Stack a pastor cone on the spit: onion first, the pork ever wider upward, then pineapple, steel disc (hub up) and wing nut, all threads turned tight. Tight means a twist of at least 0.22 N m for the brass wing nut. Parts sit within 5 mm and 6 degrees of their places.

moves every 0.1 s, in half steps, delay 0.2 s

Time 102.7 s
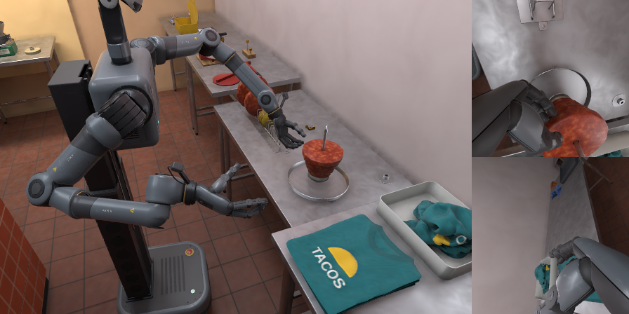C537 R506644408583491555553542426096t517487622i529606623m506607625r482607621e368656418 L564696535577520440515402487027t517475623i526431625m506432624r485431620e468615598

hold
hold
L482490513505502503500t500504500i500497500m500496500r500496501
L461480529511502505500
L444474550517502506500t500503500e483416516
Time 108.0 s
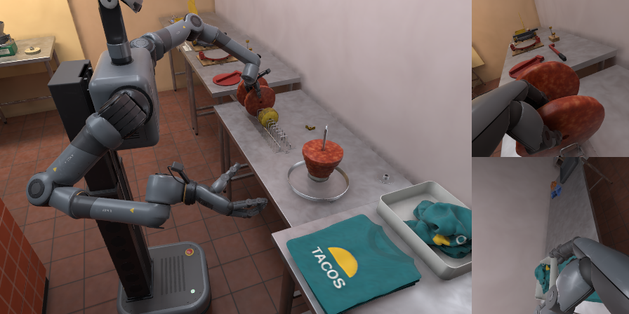C537 R506644409583491555553542426096t517487622i529606623m506607625r482607621e368656418 L525704654535593513535500406021t517472624i525435625m506434624r486436621e450604614

Lm500504501
Lt500499500i500501499m500499500r500502499
Lt501488498i499508499m500502499
Lt502478494i499514497m500505497r500504499
Lt503472490i499517494m500508496r500504499
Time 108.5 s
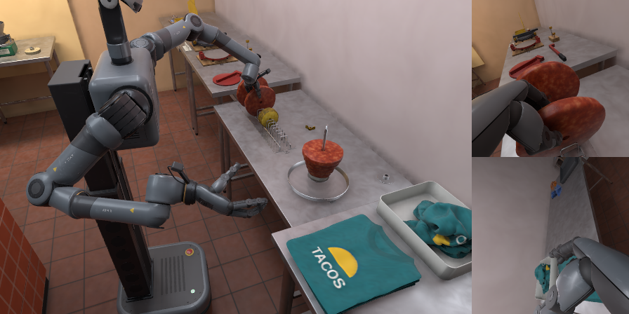C537 R506644409583491555553542426096t517487622i529606623m506607625r482607621e368656418 L525704654535593513535500406020t517474624i525436624m506437625r486437621e450604614

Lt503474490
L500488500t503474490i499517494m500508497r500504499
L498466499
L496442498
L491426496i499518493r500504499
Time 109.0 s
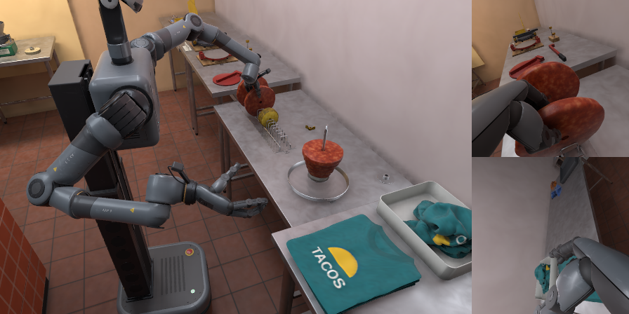C537 R506644409583491555553542426096t517487622i529606623m506607625r482607621e368656418 L525703654535593513535500406015t516470623i525439625m506438624r486438621e449604614

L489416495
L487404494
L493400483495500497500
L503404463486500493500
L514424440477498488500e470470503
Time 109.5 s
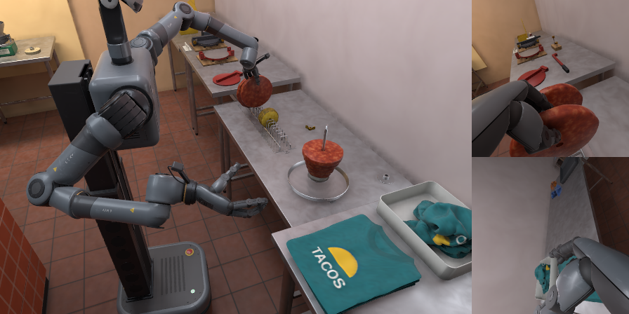C537 R506644409583491555553541426096t517487622i529606623m506607625r482607621e368656418 L523682653535593513535499406015t516471623i525439625m506438624r486438621e440594617

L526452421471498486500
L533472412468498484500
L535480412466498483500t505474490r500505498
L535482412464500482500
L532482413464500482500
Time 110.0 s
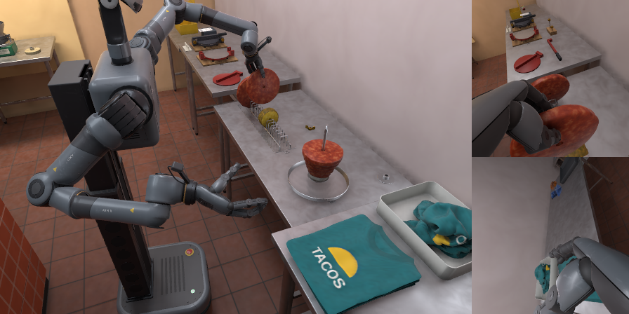C537 R506644409583491555553542426096t517487622i529606623m506607625r482607621e368656418 L529668633546588491534473410015t515471623i525439625m506438624r486438621e433587618

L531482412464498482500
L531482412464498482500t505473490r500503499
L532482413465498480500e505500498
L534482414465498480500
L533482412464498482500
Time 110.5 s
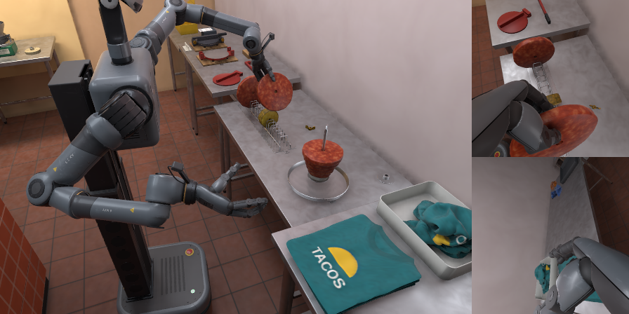C537 R506644409583491555553542426096t517487622i529606623m506607625r482607621e368656418 L539663609560572466529441425015t516471623i525439625m506439624r486439621e434589619

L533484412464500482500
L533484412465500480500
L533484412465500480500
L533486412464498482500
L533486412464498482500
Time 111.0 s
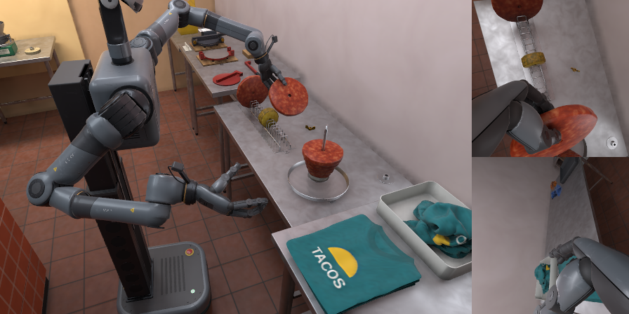C537 R506644409583491555553542426096t517487622i529606623m506607625r482607621e368656418 L549659584571547447517416448015t516471624i525439625m506439624r486439621e438591618

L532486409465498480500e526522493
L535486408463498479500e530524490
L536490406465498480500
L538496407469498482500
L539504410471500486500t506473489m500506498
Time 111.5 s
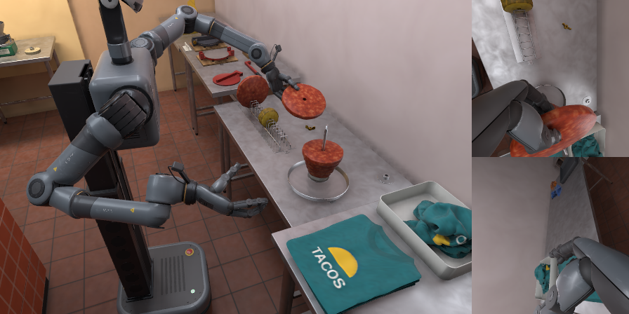C537 R506644409583491555553542426096t517487622i529606623m506607625r482607621e368656418 L559655559577517439503403478015t516471624i525440625m506439624r486439621e445596616

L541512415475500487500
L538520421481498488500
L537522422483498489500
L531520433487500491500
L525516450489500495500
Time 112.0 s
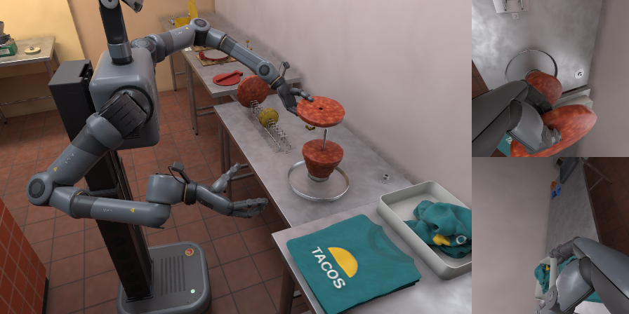C537 R506644409583491555553542426096t517487622i529606623m506607625r482607621e368656418 L570658536578495438493400498015t516471623i525440625m506439624r486439621e458608608

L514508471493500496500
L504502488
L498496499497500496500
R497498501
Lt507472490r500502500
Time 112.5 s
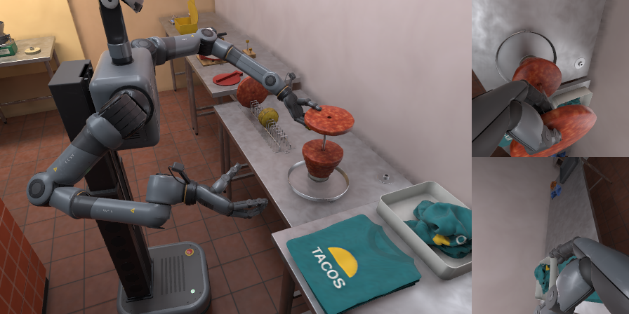C537 R506644408583491555553542426096t517487622i529606623m506607625r482607621e368656418 L575661527578489438490401504015t516471623i525440625m506439624r486439621e464616602

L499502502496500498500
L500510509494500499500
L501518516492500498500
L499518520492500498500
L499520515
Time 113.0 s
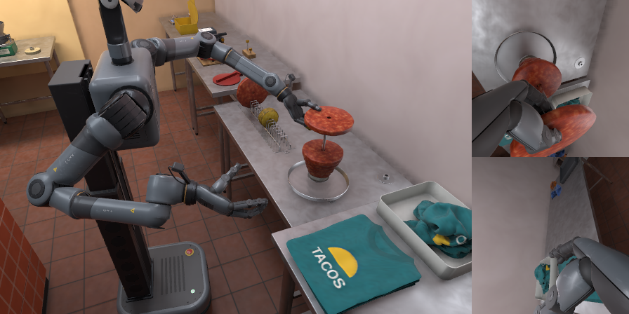C537 R506644408583491555553542426096t517487622i529606623m506607625r482607621e368656418 L576663529578488439490401507015t517471624i525440625m506439624r486439621e463619602

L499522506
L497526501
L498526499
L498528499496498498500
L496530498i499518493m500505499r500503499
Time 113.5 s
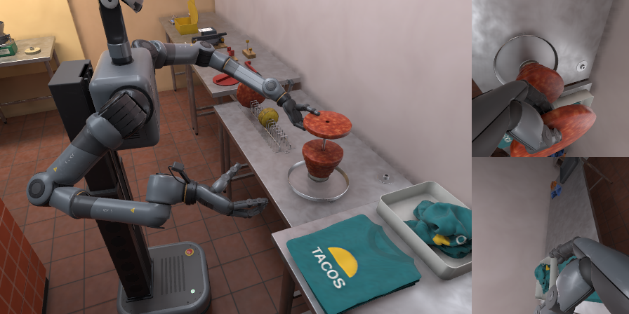C537 R506644408583491555553542426096t517487622i529606623m506607625r482607621e368656418 L576670532578486439489401509015t517471624i525440625m506439624r486439621e461629603

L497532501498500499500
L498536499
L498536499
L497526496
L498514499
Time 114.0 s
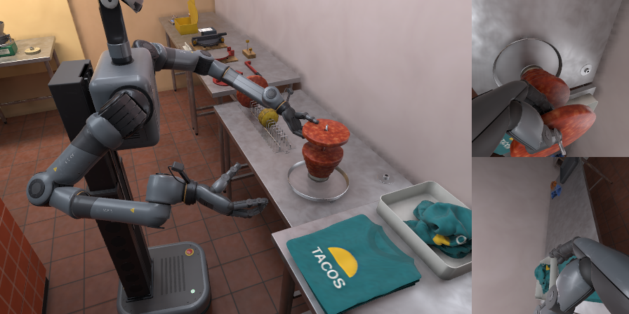C537 R506644409583491555553542426096t517487622i529606623m506607625r482607621e368656418 L576680532578486439489401509015t517471624i525440625m506439624r486439621e460638600

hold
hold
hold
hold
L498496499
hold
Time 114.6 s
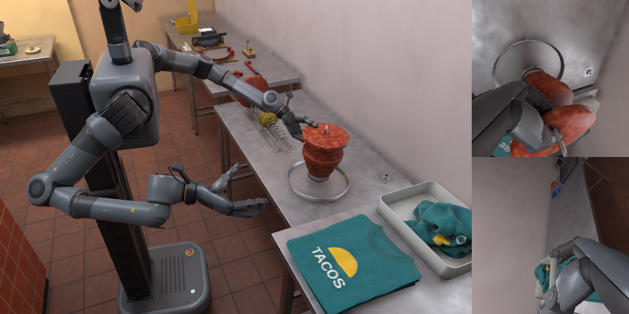C537 R506644409583491555553542426096t517487622i529606623m506607625r482607621e368656418 L576683531578486439489401509015t517471624i525440625m506439624r486439621e459642598

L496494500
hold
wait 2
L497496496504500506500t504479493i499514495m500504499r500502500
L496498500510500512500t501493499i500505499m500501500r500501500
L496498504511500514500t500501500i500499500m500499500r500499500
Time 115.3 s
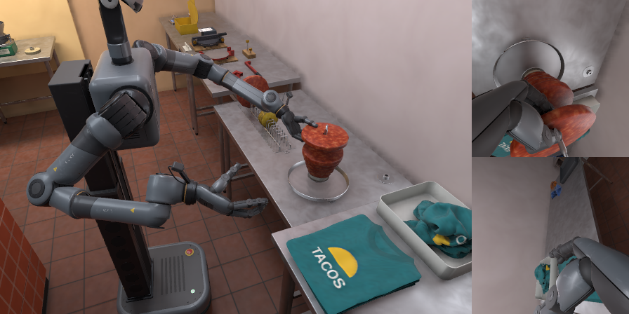C537 R506644409583491555553542426096t517487622i529606623m506607625r482607621e368656418 L576683532578486439489401509015t517471624i525440625m506439624r486439621e459641599

L491504509509500513500t500501500m500499500
L489506512509500513500t501501499i500499499m500499499r500499499
L486508520511500514500t501502499i500499499m500499499r500499499
L487508521511500514500t501504500i501494500m500495500r499494499
L489510517510500516500t500503500i501493500m500494500r499494500
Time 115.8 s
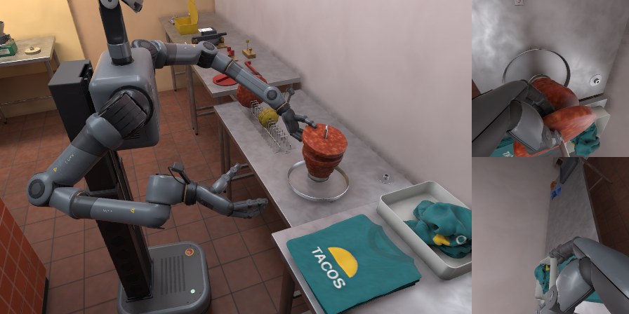C537 R506644408583491555553542426096t517487622i529606623m506607625r482607621e368656418 L574684533579502439502400499021t517474624i525437625m506436625r486436621e464628599

L490508515512500517500t499501500m500494500r499494500
L492506516511500514500i500499500m500496500e510464494
L491506513507500508500t500499500i500501500
L490508515t500499500i500502500r500502499
L489510517m500501500r500503499
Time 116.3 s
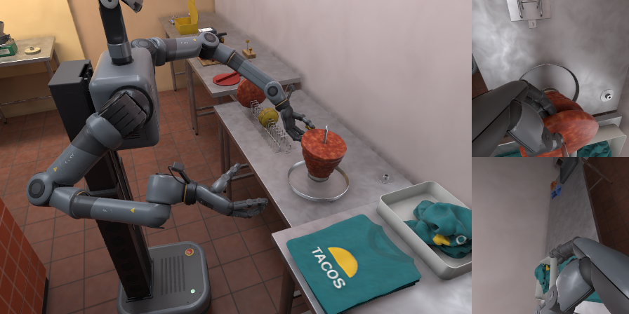C537 R506644408583491555553542426096t517487622i529606623m506607625r482607621e368656418 L571687538578519440516402489032t517477623i526429625m506428625r485427621e467618599

L489510517m500502499r500504499
L489508512m500505499
L489512512m500504500r500502500
L494508508
Lr500500501
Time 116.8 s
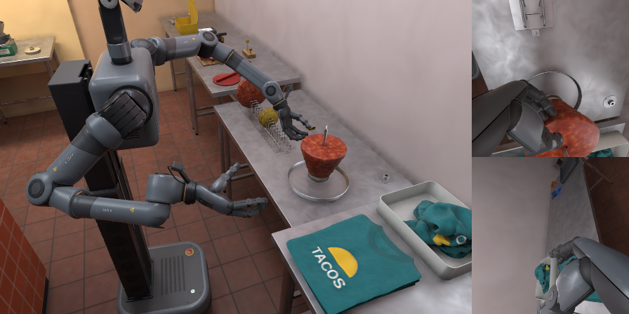C537 R506644409583491555553541426096t517487622i529606624m506607625r482607621e368656418 L569690542578521440517402488030t517476623i526431625m506428624r485430620e465618601

hold
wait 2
L500502500
hold
L500502500
hold
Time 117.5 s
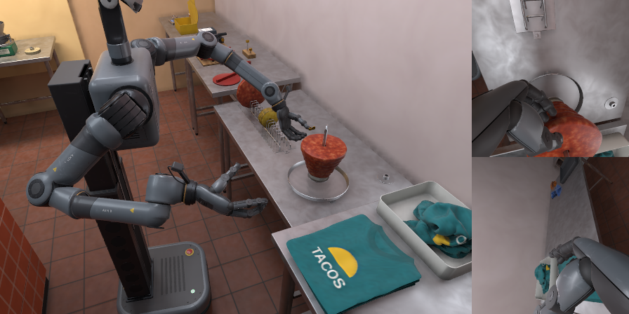C537 R506644408583491555553542426096t517487622i529606623m506607625r482607621e368656418 L568691543577521440517402488028t517476624i526431625m506431625r485430621e464619602

hold
hold
L479492514505502503500t500503500i500497500m500497500r500497500
L461482529509502504500
L444474548515502505500t500502500
L437474562519504507500
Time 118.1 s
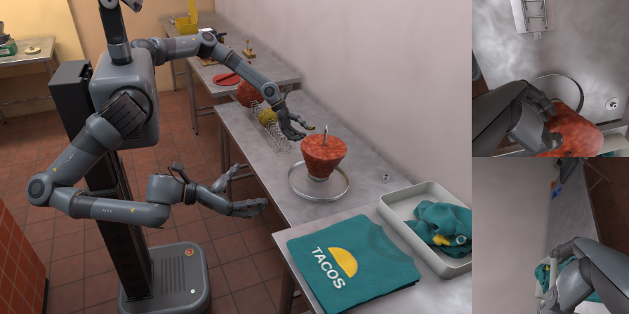C537 R506644408583491555553542426096t517487622i529606623m506607625r482607621e368656418 L566691544577522440518403486029t517476624i526430625m506430625r485430621e463618603

L443476579522506509500
L453484588525506513500
L461490595527504513500
L466492595528504512500
L466490595526506511500
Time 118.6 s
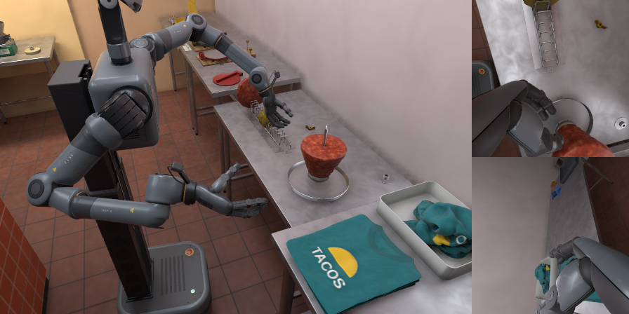C537 R505644409583491555554541426096t517487622i529606623m506607625r482607621e368656418 L551686562573538443524408469034t517478624i526428625m506428625r485427621e453603612

R498500499 L465490596527506514500e469474513
L465492596528504512500e470472510
L465492596528504512500e470476510
L464492594525506513500e470482510
L466492595525504513500
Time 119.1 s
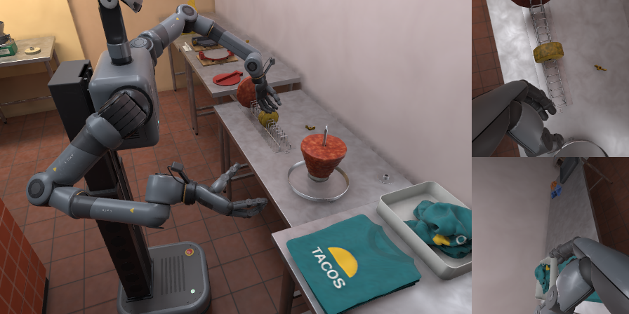C537 R505644408583491555553542426096t517487622i529606623m506607625r482607621e368656418 L542684589565559453531422446034t517478624i526428625m506428625r485427621e443595616

L466492595528504512500
L463492596528504512500
L464492594526504511500
L465494592526504511500
L466492595528504512500
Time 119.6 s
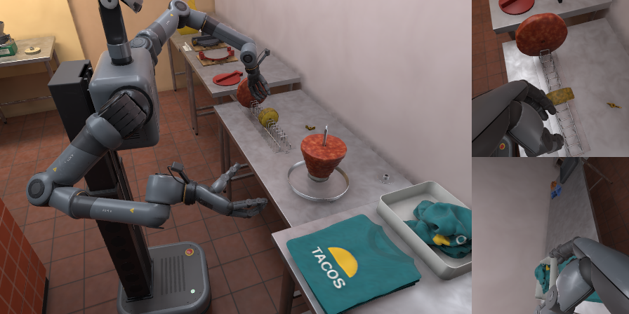C537 R505644408583491555553542426096t517487622i529606623m506607625r482607621e368656418 L531683615556576467536442427034t517478624i526428625m506428625r485427621e436592619

L466492595528504512500e486490502
L464494594526504511500
L465494592526504511500
L465494592528504512500e483508507
L464494594528504512500e486508506
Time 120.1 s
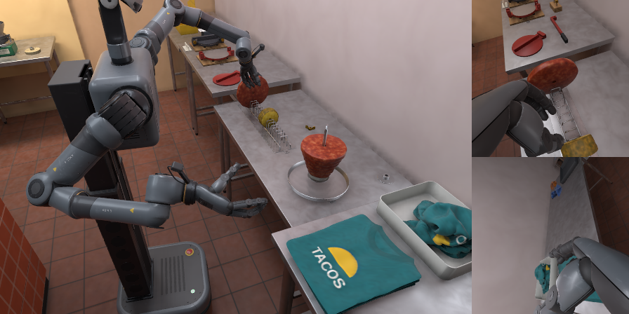C537 R505644408583491555553542426096t517487622i529606623m506607625r482607621e368656418 L521681642546587485537465414034t517478624i526428625m506428625r485427621e430590620

L464494594526504511500
L468496589526504511500
L477512576522504509500
L490528560517504506500
L503536535e522526500
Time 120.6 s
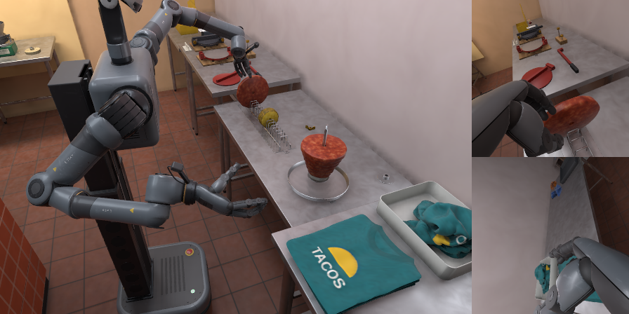C537 R505644409583491555553542426096t517487622i529606623m506607625r482607621e368656418 L511680668536593505536491407034t517478624i526428625m506428625r485427621e427592622

L509534513504500502500
L507522504
hold
hold
L499498497
